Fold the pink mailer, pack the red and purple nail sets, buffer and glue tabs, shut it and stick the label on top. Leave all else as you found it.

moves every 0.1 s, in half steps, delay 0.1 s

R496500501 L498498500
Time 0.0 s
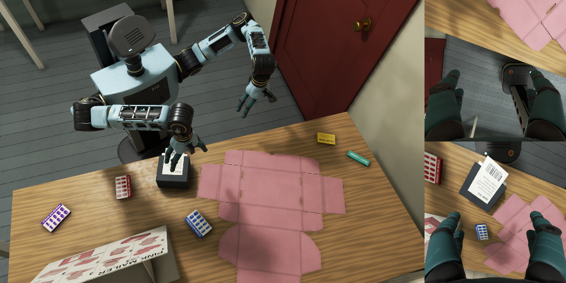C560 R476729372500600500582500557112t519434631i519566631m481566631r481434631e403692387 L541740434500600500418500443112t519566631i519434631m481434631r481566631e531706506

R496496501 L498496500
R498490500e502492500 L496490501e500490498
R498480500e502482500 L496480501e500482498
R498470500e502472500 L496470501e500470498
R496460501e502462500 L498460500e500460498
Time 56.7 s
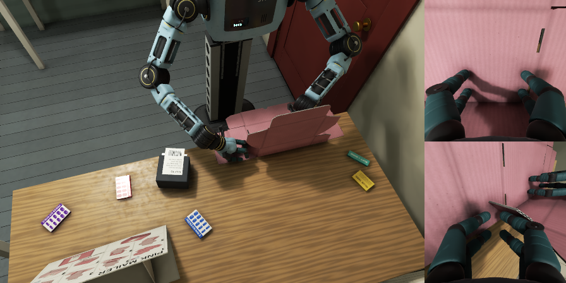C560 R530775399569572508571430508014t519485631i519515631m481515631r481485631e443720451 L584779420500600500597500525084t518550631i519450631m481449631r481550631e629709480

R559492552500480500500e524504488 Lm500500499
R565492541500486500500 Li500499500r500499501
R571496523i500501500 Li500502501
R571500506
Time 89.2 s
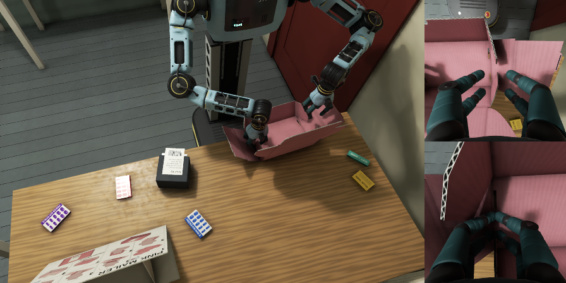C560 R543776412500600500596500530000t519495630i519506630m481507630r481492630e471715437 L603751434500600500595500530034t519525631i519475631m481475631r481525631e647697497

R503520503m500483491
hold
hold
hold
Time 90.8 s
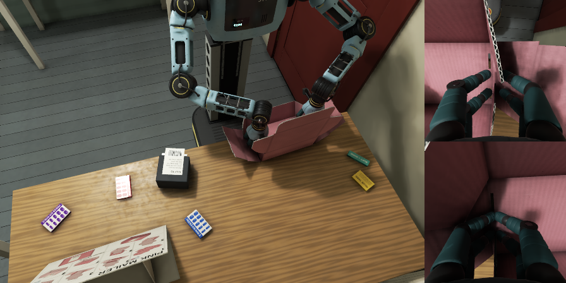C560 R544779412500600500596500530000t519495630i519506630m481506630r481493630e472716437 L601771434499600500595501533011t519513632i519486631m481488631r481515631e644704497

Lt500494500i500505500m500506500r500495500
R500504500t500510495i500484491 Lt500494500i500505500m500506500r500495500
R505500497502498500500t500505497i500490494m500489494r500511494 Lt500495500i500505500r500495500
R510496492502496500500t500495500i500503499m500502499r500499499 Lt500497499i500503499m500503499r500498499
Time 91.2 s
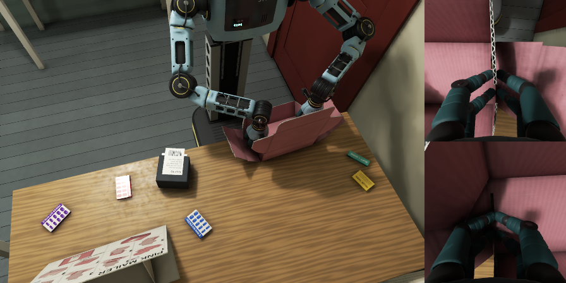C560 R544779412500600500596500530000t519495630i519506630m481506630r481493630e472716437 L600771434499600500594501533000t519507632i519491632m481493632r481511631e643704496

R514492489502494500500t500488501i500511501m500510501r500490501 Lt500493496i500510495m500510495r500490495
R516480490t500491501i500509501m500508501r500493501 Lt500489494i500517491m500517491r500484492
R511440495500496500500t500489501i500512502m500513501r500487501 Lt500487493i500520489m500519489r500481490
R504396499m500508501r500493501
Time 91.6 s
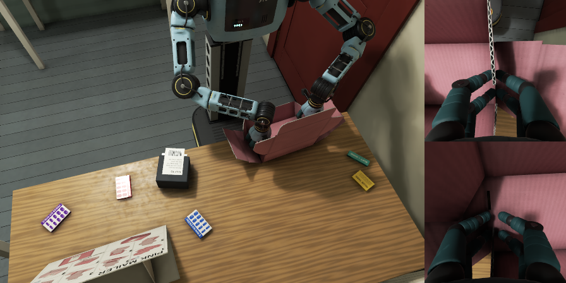C560 R547777410500600501595499532013t519485631i519514630m481514631r481486631e475715437 L600771434499600500594501533000t519506631i519492631m481495631r481509631e643704496

R493366504t500491500i500510500m500510500r500490500
R481356508501500496500r500494500 L498500500
R469360509509500475500 L496510499
R454372504518500453500i500503500 L493520495
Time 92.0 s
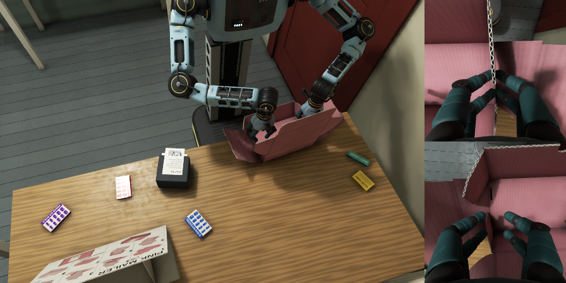C560 R546755411503600500594497533031t519476631i519523631m481524631r481476631e473710433 L600771434499600500594501533000t519506631i519492631m481495631r481509631e643704496

R420402489523500439500 L490530494
R389436472524500435500 L488536490
R367470456523500439500 L487544489
R359498450520500444500 L487542487
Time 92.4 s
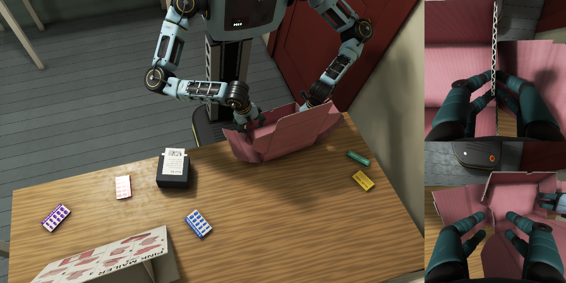C560 R533739409536592512587462530034t519475631i519525631m481525631r481475631e452709436 L598774433500600500594501533000t518505630i519492631m481496630r481509630e642705495

R362534451518500453500 L484542491
R371566453514500460500 L478538495498502500500
R388594460512500464500 L482530500489502496500
R411610469509500469500 L489520505475502491500
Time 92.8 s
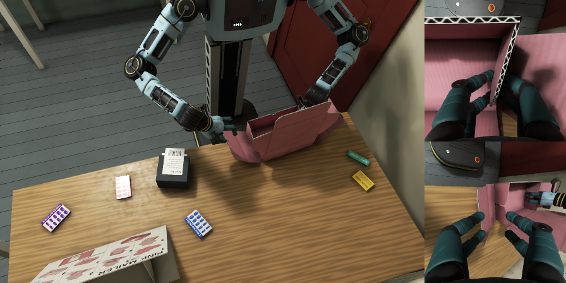C560 R511745401560577522573436525034t519475631i519525631m481525631r481475631e433709449 L596778430500600498594500533000t518505630i519492631m481498629r481511631e639708492

R458626487508502474500 L494514508467500489500
R500628502508502480500 L496512509465500489500
R521594510 L496512509474500494500
R516550509501500496500
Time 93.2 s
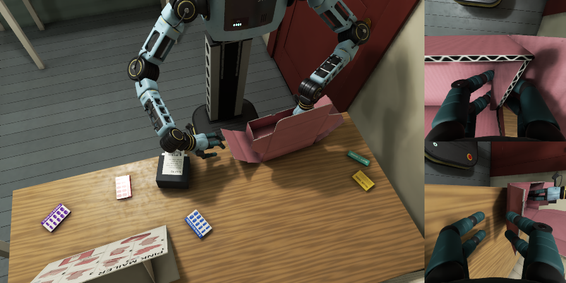C560 R504765399572565526561424521034t519475631i519525631m481525631r481475631e434715454 L595778430507598481594500533000t519506630i519492630m481498629r481512631e640708496

hold
L497516505496500499500
hold
hold
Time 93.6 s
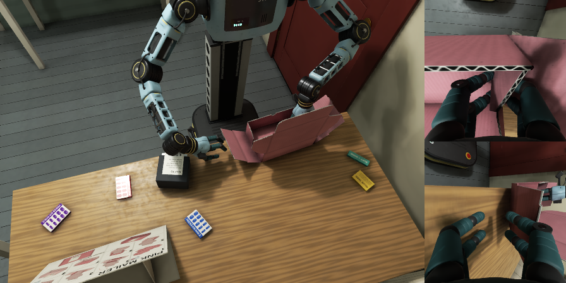C560 R505769399573564526560423521034t519475631i519525631m481525631r481475631e437717454 L595777430507597478594501533000t519506630i519492630m481498629r481512631e641708498

hold
R502500500
R504498499
hold
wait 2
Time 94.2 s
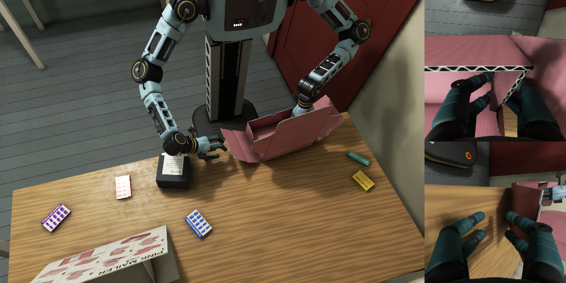C560 R506769399572564526560423521034t519475631i519525631m481525631r481475631e437717454 L595777430507597479594501533000t519506630i519492630m481498629r481512631e641708498

R500500500 L497514505489500496500
L495514507482500492500
L495514507477500491500
L495514507475500491500
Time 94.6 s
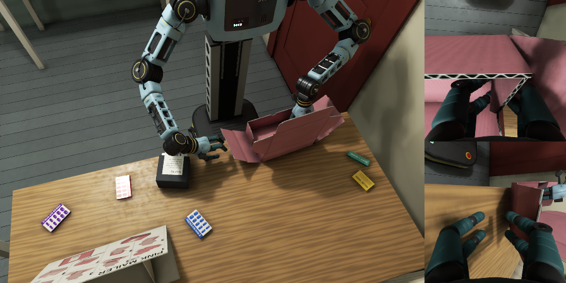C560 R506769399572564526560423521034t519475631i519525631m481525631r481475631e437717454 L595777431509596474595500533000t519506630i519492630m481498629r481512631e641708499

hold
hold
L497516505493500497500
hold
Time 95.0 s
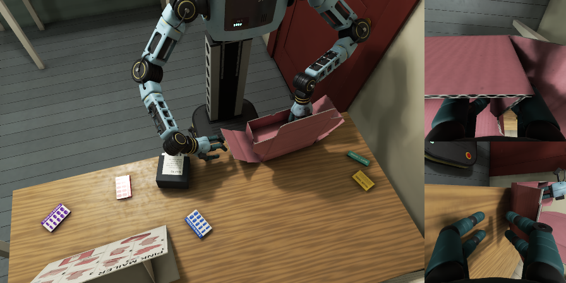C560 R506769399572564526560423521034t519475631i519525631m481525631r481475631e437717454 L595777431512594467595500533000t518506630i519492630m481498629r481512631e642709501

hold
hold
R522504497503498493500t500488500i500512500m500512500r500488500
R546504496505494487500
R571490506506494482500e539514481
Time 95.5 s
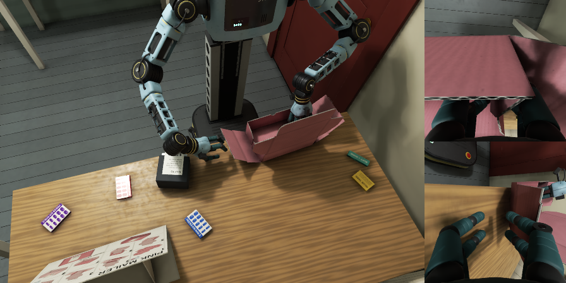C560 R506769399573563526560423521037t519473631i519527631m481526631r481473631e438718454 L595777431512593466595500532000t518506630i519492630m481498629r481512631e642709501

R584470520506496482500
R591456531505498487500
R592452537504500491500
R594454536
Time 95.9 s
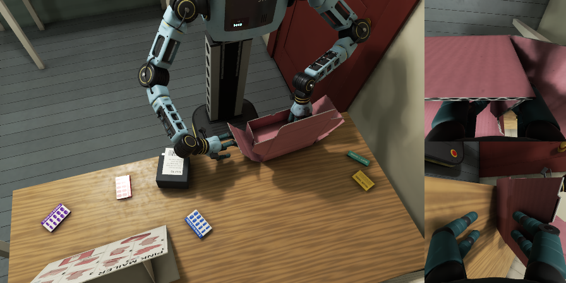C560 R522765402578554531551416519057t519463631i519537631m481536631r481463631e444720452 L595777431512593466595500532000t518506630i519492630m481498629r481512631e642709501

R597458538
R599466539498500502500
R597476540494500512500m500502500
R575488530488500529500
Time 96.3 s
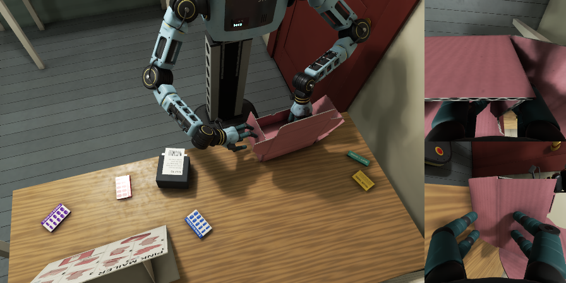C560 R536759408579554531550416519057t519463631i519537631m481536631r481463631e447722451 L595777431512593466595500532000t518506630i519492630m481498629r481512631e642709501

R550500522482500547500t500499500i500501500m500504501r500499500
R529506512476500559500m500504501
R523510509475500563500t500499500
R521514510474500565500
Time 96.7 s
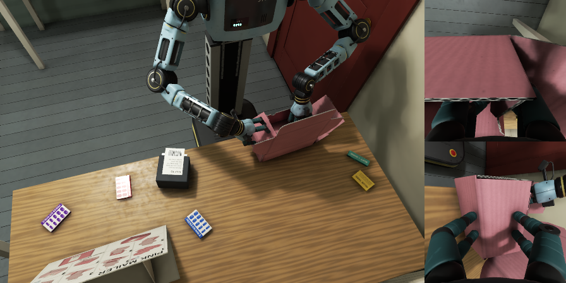C560 R546758411564573525568432526059t519462631i519537631m481538631r481461631e452720446 L594777431512593466595499532000t518506630i519493630m481498629r481512631e642709501

R518518508474500565500
R513520505474500565500t500501501
R507526503476500565500i500495500m500495500r500501500
R500534500479500554500m500490500r500500499
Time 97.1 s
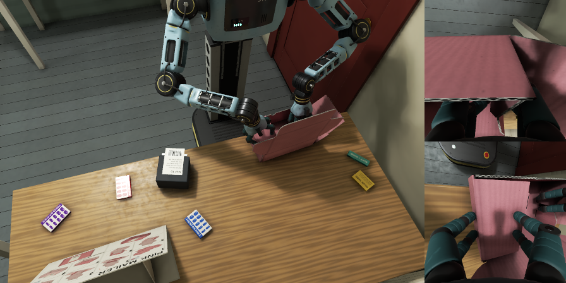C560 R548761412532594512588466534061t519461631i519538631m481540631r481461631e462716438 L595777431512593466595500532000t518506630i519492630m481498629r481512631e642709501

R495544497483500543500t500500499
R491546496t500500499i500495500m500495499r500499500
R489544496i500495500m500490499
R487538497497500505500t500504500i500495500m500495499r500506500
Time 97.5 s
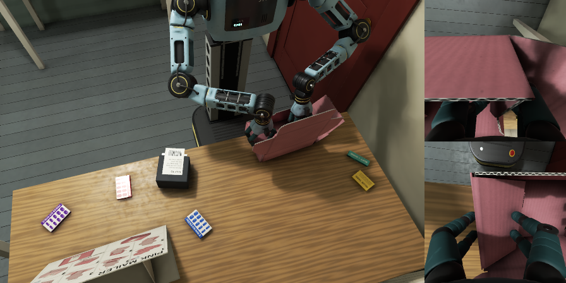C560 R548768412505600502593494536056t519462631i519534631m481534631r481461631e472714436 L595777431512593466595500533000t518505630i519492630m481498630r481512631e642709501

R489534496499500504500t500507500i500493499m500492499r500511500
R491532498497500507500t500507500i500493499m500494499r500512499
R491528498t500507500i500492499m500493499r500510499
R491520498499500504500t500506499i500492499m500493499r500508499
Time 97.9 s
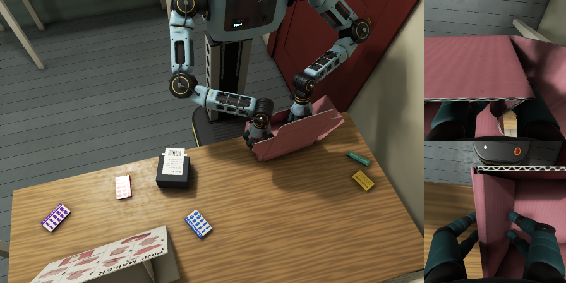C560 R546774411502600501593497536044t519467631i519528630m481527630r481468631e473715437 L595777431512593466595500533000t518506630i519492630m481498630r481512631e642709501

R491510498t500506499i500493499m500493499r500506499
R491504498t500505499i500493499m500493499r500506499
Rt500505500i500492499m500493499r500506499
R493500497t500506500i500491499m500492499r500507499
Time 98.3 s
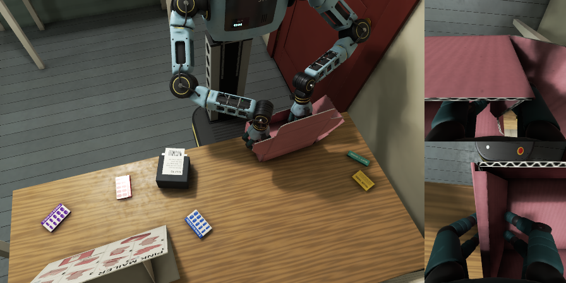C560 R545776411501600501593499536031t519474630i519521630m481521629r481476630e473716437 L595777431512593466595500533000t518506630i519492630m481497630r481512631e642709501

R493500497t500506499i500490498m500490498r500508499
R493500497t500507499i500488497m500489497r500509498
R493500497i500487496m500488496r500510497
Rt500505499i500486496m500487496r500510497
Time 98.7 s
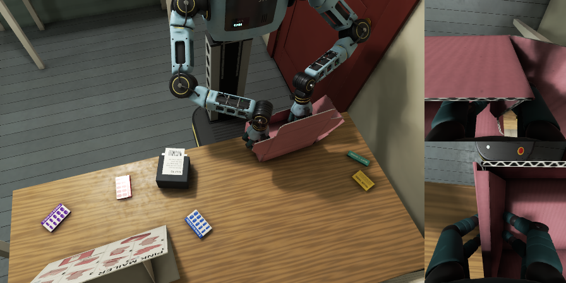C560 R544776411501600501593499536022t519481629i519518630m481518630r481481629e472716437 L595777431512593466595500533000t518505630i519492630m481497630r481512631e642709501

Rt500505498i500485495m500486495r500511496
Rt500506498i500485494m500485495r500512496
Rt500506498i500485494m500486494r500513495
Rt500506498i500486494m500486494r500514495
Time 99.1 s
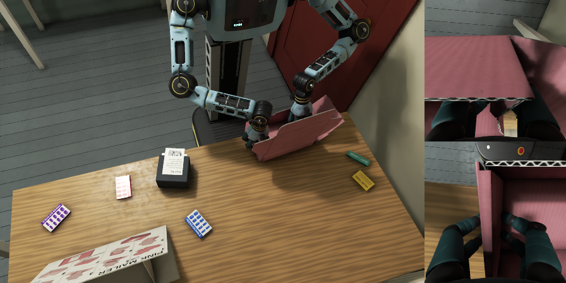C560 R544776411501600501593499536016t519483629i519515629m481514629r481483629e472716437 L595777431512593466595500533000t518505630i519492630m481498630r481512631e642709501

Rt500506497i500487494m500487494r500514494
Rt500506497i500488494r500514494
Rt500510497i500488496m500488496r500518493
Rt500511497i500487495m500487495r500519492
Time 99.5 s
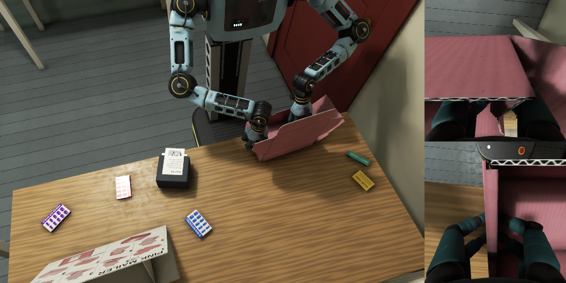C560 R543776410500600501593499536005t519486627i519508627m481507627r481486628e472716437 L594777431512593466595500532000t518506630i519492630m481498630r481512631e642709501

Ri500486494m500486494r500520491
Rt500512495i500484492m500484492r500521489
Ri500483491m500483491r500522488
Rt500506498i500491496m500491496r500512495
Rt500499500i500501500m500501500r500499500
Rt500498500i500502500m500502500r500498500
Rt500496500i500504500m500504500r500496500
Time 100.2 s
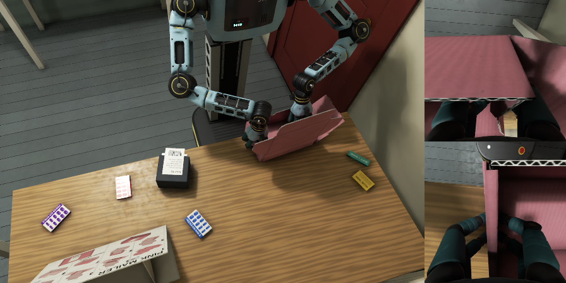C560 R543776410500600501593499536005t519487629i519508628m481508628r481486629e472716437 L594777431512593466595500532000t518506630i519492630m481498630r481512631e642709501

Rt500492500i500512501m500512501r500492500
Rt500489501i500514502m500514502r500490501
Rt500492502r500492502
Rt500497502i500507502m500508502r500496502
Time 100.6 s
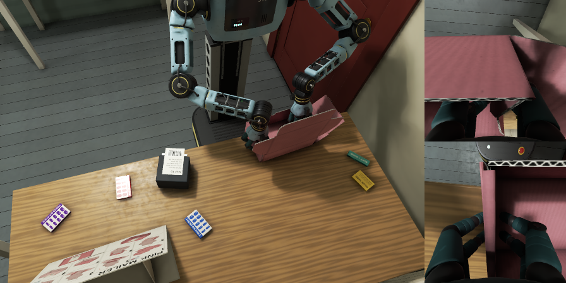C560 R544776411501600501593499536022t519479629i519517629m481517629r481479629e472716437 L595777431512593466595500533000t518505630i519492630m481498630r481512631e642709501

Ri500504501
R498498500
hold
hold
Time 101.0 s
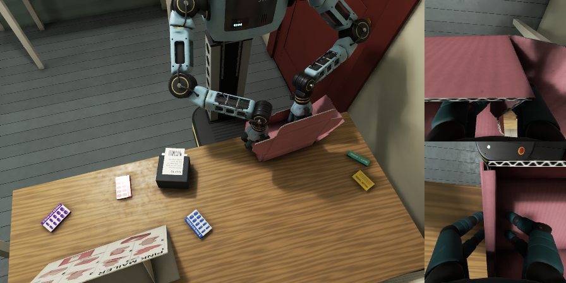C560 R544776411501600501593499536033t519475631i519524631m481524631r481475631e472716437 L595777431512593466595500533000t518506630i519492630m481498630r481512631e642709501

hold
Rt500499500m500501500
R500478500
R498438500
R494404499
R485386497
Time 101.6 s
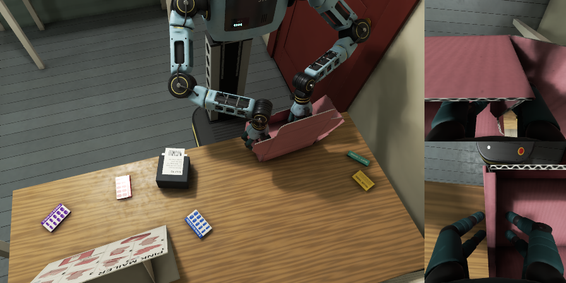C560 R544772410501600500593499536034t519475631i519524631m481525631r481475631e471715436 L595777431512593466595500532000t518506630i519492630m481498630r481512631e642709501

R477404491
R466442487
R469484489e476486493
R480512492
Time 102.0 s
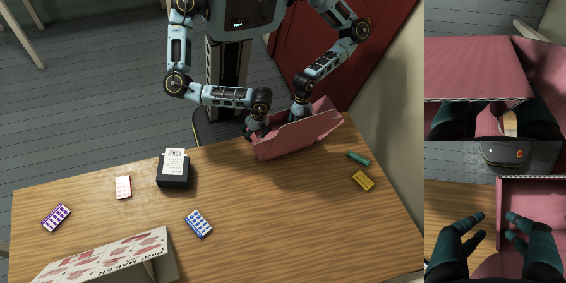C560 R540756409501600500593499536034t519475631i519524631m481525631r481475631e468710433 L594777431512593466595500532000t518505630i519492630m481498630r481512631e642709501

R491528498
R498534500
R498530500 Lt500494497i500509496m500508496r500489495
L499514504t500501500i500501500m500501500r500501500
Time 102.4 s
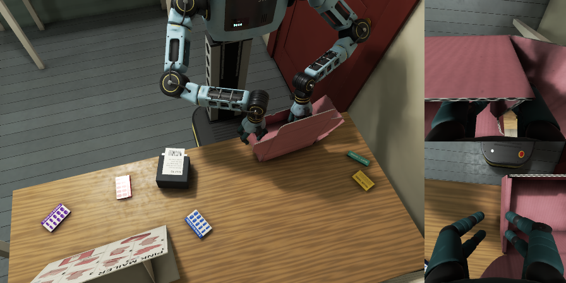C560 R538759408501600501593499536034t519475631i519524631m481525631r481475631e466710433 L594777431512593466595500532000t518506630i519492630m481498630r481512631e642709501

Ri500502501 L501512504t500502500i500498500m500498500r500502500
R498514500498500502500i500503502m500501501 L501510504t500504501i500496501m500496500r500504500
L501508504t501512501i500488501m500485500r500509499
Ri500503503 L501506504t501518501i500482501m500482500r500512499
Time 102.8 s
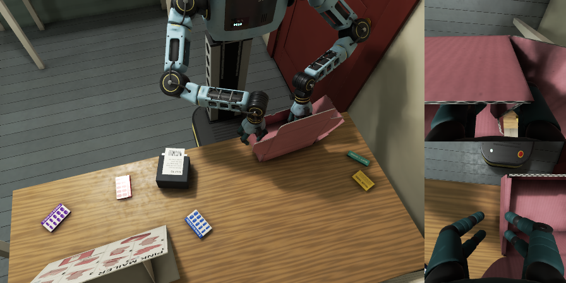C560 R538760408502600501593498536033t519475631i519523629m481524630r481475631e465711434 L595777431512593465595500533000t518507629i519491629m481496630r481515632e642709501

Ri500504503m500502501 Lt501520502i500479502m500485501r500508500
L502504502t501518502i500480502r500504500
Ri500505503 L507482503t501518502i500481502m500494501r500503500e510486500
Ri500505503m500502501 L513446503t501518501i500483501
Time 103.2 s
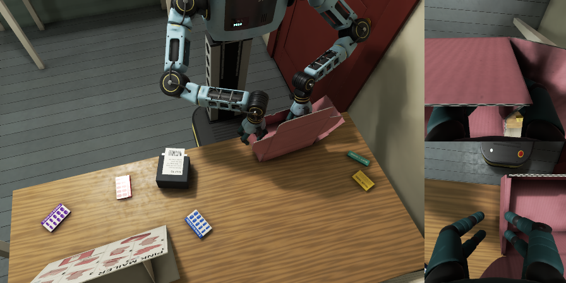C560 R538760408502600501593498536033t519475631i519523630m481524631r481475631e466711434 L594777431512593465595500532024t518518629i519478629m481479631r481525631e642709501

R496514501i500505503m500502501 L517412504t500517502i500498501
L513394505t500504501m500498500r500499500
Ri500506503m500502501 L509386504t499497500i500510500
L507384503t500490500i500505500
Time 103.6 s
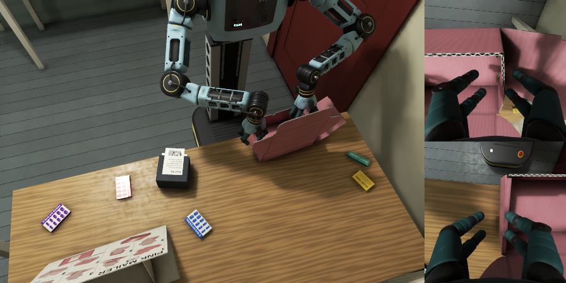C560 R538760408501600501593498536033t519475631i519523631m481525631r481475631e465711433 L597765432512593464595500533053t519536631i519467631m481476631r481527631e646703502

L508396500508500510500t500495500i500505500
L512418499524502532500t500495500i500504500
Ri500506502 L516436498536502551500i500505499m500504499r500496499
L518446496541502563500t500492498i500512497m500512497r500488497
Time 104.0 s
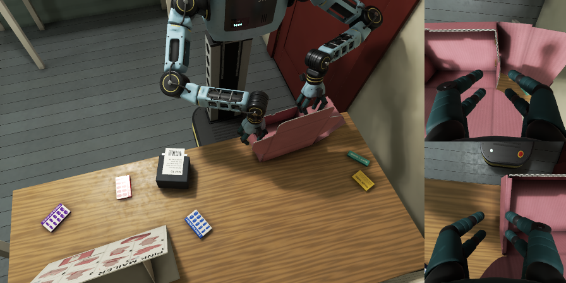C560 R538760408502600501593498536034t519475631i519524631m481526632r481475631e465711433 L598748433507595469594504533039t519529631i519473631m481475631r481525631e649696503

L540452505531504567500t500497499i500504499m500503499r500496499
Ri500506502m500501500 L579462525511504565500t500499501i500498501m500497501r500503501
L616478541493502561500t500502501r500507501
Ri500506502 L635496552484500555500i500496501
